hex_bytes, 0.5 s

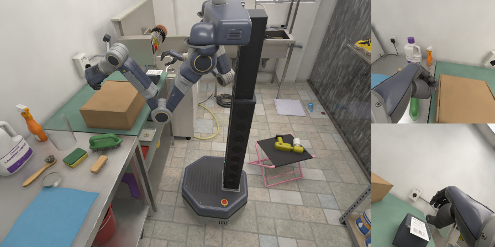R -179 582 1397, -83 55 10, -54 -83 9, 28, tips 15 26 125, 21 68 125, 4 68 125, -12 69 122, -27 71 109. L -411 423 841, -18 77 62, 96 0 28, 0, tips 15 -42 124, 21 -52 126, 4 -50 125, -13 -51 121, -28 -53 109. Base. Camera 1616, -3 64 77, 100 5 0

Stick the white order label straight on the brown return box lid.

6837E779B7767D17EEB6C8008008008008008008008008008008008008008008008047FF804800800800FFF800800800800800800800800800800800800800800800800800800
